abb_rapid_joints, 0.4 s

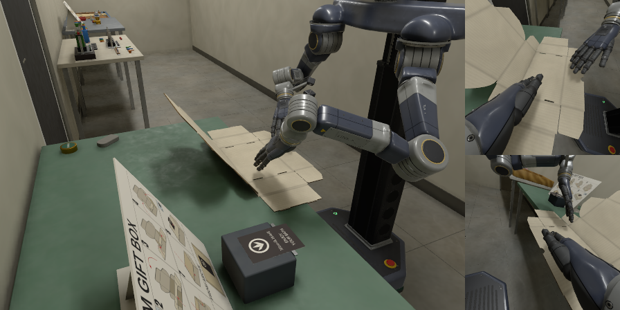R joints 94 44 -118 132 59 -62 -2, 282 -64 805, -16 29 -94, 67 74 11, 30, tips 56 104 74, 27 144 97, 5 154 102, -18 144 98, -40 123 85. L joints 47 58 -63 84 87 -99 -12, 434 162 852, -52 -8 -85, -53 81 25, 30, tips 56 -104 74, 27 -144 97, 5 -153 102, -18 -145 98, -39 -121 88. Torso joints 486. Base. Camera 900 875 1328, -33 -82 -48, -93 38 -2
T_ROB_R: MoveAbsJ [93.7,43.6,-117.5,131.7,59.3,-61.9,-2.2], vmax, fine, tool0;
T_ROB_R: g_MoveTo 30.0;
T_ROB_R: Set_thumb [56.0,103.7,74.5];
T_ROB_R: Set_index [26.8,143.8,96.8];
T_ROB_R: Set_middle [4.7,153.6,102.3];
T_ROB_R: Set_ring [-17.8,144.5,97.9];
T_ROB_R: Set_little [-39.9,122.5,85.1];
T_ROB_L: MoveAbsJ [46.5,58.1,-62.9,84.1,86.6,-98.8,-12.3], vmax, fine, tool0;
T_ROB_L: g_MoveTo 29.7;
T_ROB_L: Set_thumb [55.8,-103.8,74.3];
T_ROB_L: Set_index [26.9,-143.7,97.0];
T_ROB_L: Set_middle [4.8,-153.3,102.0];
T_ROB_L: Set_ring [-17.6,-144.9,97.7];
T_ROB_L: Set_little [-39.4,-120.5,88.3];
Set_torso [486.3];
Set_base [0.0,0.0,0.0];

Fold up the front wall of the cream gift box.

T_ROB_R: MoveAbsJ [95.1,62.7,-130.7,129.1,85.0,-47.4,-17.8], vmax, fine, tool0;
T_ROB_R: g_MoveTo 29.6;
T_ROB_R: Set_thumb [55.7,103.8,74.5];
T_ROB_R: Set_index [26.7,143.7,96.9];
T_ROB_R: Set_ring [-17.9,143.9,98.5];
T_ROB_L: MoveAbsJ [38.5,52.7,-65.7,85.5,83.2,-89.9,0.8], vmax, fine, tool0;
T_ROB_L: g_MoveTo 30.1;
T_ROB_L: Set_thumb [55.8,-103.8,74.2];
T_ROB_L: Set_index [26.2,-143.6,96.9];
T_ROB_L: Set_middle [4.9,-153.4,101.9];
T_ROB_L: Set_ring [-17.8,-144.5,97.9];
T_ROB_L: Set_little [-40.0,-122.9,85.1];
Set_base [-0.1,0.1,0.0];
